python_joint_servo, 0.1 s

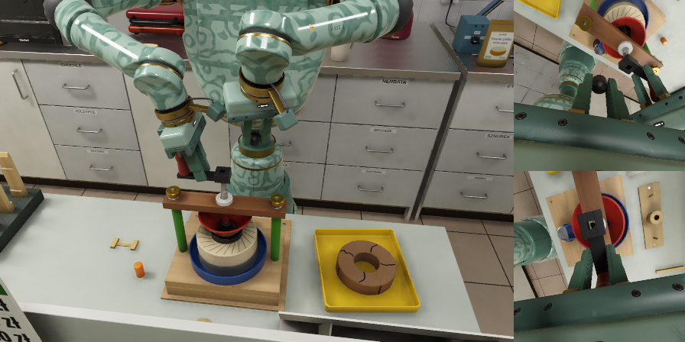R joints 96 22 -102 83 124 -79 -9, 502 -49 305, 0 26 -97, 100 -1 0, 21. L joints 99 11 -94 59 155 -120 110, 502 57 392, -28 -11 -95, 35 -94 1, 20. Torso joints 465. Base. Camera 1104 135 790, -78 -10 -62, -12 99 0
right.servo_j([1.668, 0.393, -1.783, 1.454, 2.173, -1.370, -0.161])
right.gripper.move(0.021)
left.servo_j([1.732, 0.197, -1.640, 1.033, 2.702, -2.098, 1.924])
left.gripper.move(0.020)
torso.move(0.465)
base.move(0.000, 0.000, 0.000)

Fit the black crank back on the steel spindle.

right.servo_j([1.655, 0.393, -1.784, 1.453, 2.158, -1.360, -0.165])
right.gripper.move(0.000)
left.gripper.move(0.000)
